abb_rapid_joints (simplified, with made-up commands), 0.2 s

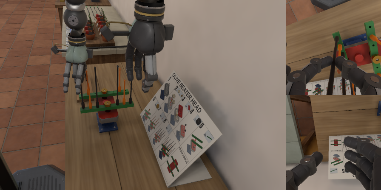R joints 134 52 -134 106 -77 23 46, 505 -357 477, -1 1 -100, 0 100 1, 34, tips 0 -26 145, 23 25 147, 0 26 147, -23 25 147. L joints 93 8 -109 113 -66 -3 79, 363 -36 291, -4 -8 -100, 42 90 -9, 1, tips 0 11 145, 23 -78 145, 0 -8 146, -23 -78 145. Torso joints 930. Base. Camera 356 -762 746, 29 76 -59, 95 -30 8
T_ROB_R: MoveAbsJ [134.5,52.0,-133.9,105.6,-76.6,23.4,46.3], v10, fine, tool0;
T_ROB_R: g_MoveTo 33.9;
T_ROB_R: Set_thumb [0.0,-26.1,145.0];
T_ROB_R: Set_index [23.0,25.0,146.9];
T_ROB_R: Set_middle [0.0,25.5,147.1];
T_ROB_R: Set_ring [-23.0,25.2,146.8];
T_ROB_L: MoveAbsJ [93.4,7.5,-109.4,113.3,-66.4,-3.2,79.2], v10, fine, tool0;
T_ROB_L: g_MoveTo 1.4;
T_ROB_L: Set_thumb [0.0,11.2,144.5];
T_ROB_L: Set_index [23.0,-78.1,145.4];
T_ROB_L: Set_middle [0.0,-7.9,146.2];
T_ROB_L: Set_ring [-23.0,-77.8,144.9];
Set_torso [929.5];
Set_base [0.0,0.0,0.0];

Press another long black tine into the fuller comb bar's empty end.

T_ROB_R: g_MoveTo 34.1;
T_ROB_R: Set_thumb [0.0,-26.5,145.1];
T_ROB_R: Set_index [23.0,25.8,146.9];
T_ROB_R: Set_middle [0.0,25.7,147.0];
T_ROB_R: Set_ring [-23.0,24.5,146.7];
T_ROB_L: MoveAbsJ [93.4,7.5,-109.5,113.2,-66.3,-3.3,79.2], v10, fine, tool0;
T_ROB_L: g_MoveTo 0.0;
T_ROB_L: Set_thumb [0.0,7.2,142.5];
T_ROB_L: Set_index [23.0,-78.0,145.4];
T_ROB_L: Set_middle [0.0,-2.9,144.2];
T_ROB_L: Set_ring [-23.0,-77.6,144.9];
Set_base [0.0,0.1,0.0];
